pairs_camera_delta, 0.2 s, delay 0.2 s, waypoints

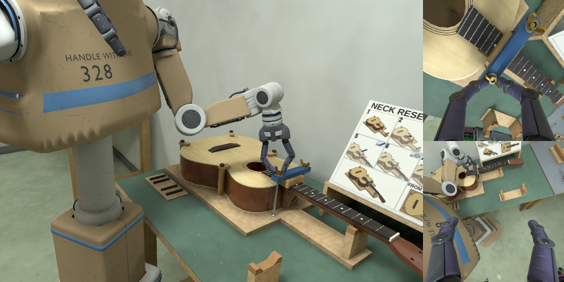R -152 -162 488, 44 69 57, 34 46 -82, 126, tips 0 -74 146, 0 74 147. L 212 86 997, 19 94 29, 95 -10 -30, 13, tips 0 14 146, 0 -16 146. Base. Camera 612, 4 -94 -35

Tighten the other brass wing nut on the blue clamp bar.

R: position x=+0 y=+0 z=+0 rotation rx=-0.1 ry=+0.0 rz=+0.0 | L: position x=+0 y=+0 z=+0 rotation rx=-1.4 ry=-6.2 rz=-1.9 grip=+4 thumb thumb_x=+0 thumb_y=+3 thumb_z=+0 index index_x=+0 index_y=-1 index_z=+1 | base forward=+0 left=+0 turn_left=+0.0
